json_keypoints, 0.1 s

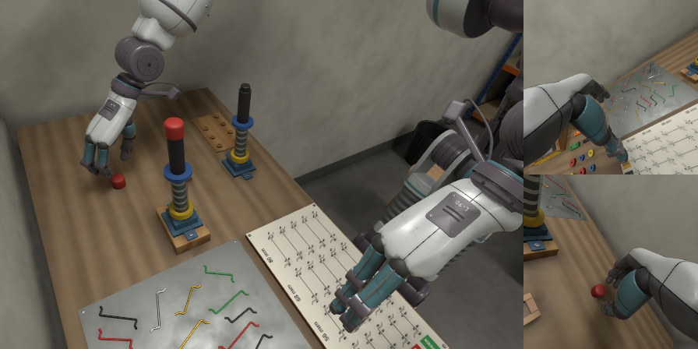R 786 -453 63, 7 -12 -99, 89 46 0, 43, tips 21 26 153, 34 90 155, 9 90 155. L 584 143 256, 0 0 -100, -100 0 0, 119, tips 21 13 152, 30 -130 154, 6 -130 154. Base. Camera 874 216 644, -46 -56 -69, -83 55 11
{"right": {"points": [777.3, -438.2, 182.3, 757.7, -467.4, 63.3, 813.4, -438.4, 63.6], "thumb": [20.9, 26.4, 153.1], "index": [34.0, 89.6, 154.9], "middle": [9.2, 89.5, 155.0]}, "left": {"points": [583.8, 143.1, 375.6, 514.4, 143.1, 255.6, 653.4, 143.2, 255.6], "thumb": [21.3, 13.5, 151.9], "index": [30.0, -129.6, 153.6], "middle": [5.8, -130.1, 154.5]}, "base": [0.0, 0.0, 0.000]}

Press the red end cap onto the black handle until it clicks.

{"right": {"points": [778.7, -430.3, 177.3, 759.2, -459.4, 58.3, 814.7, -430.5, 58.6], "thumb": [21.0, 26.5, 153.1]}, "left": {"points": [583.9, 143.2, 375.7, 514.5, 143.2, 255.6, 653.5, 143.3, 255.7]}, "base": [0.0, -0.1, 0.000]}
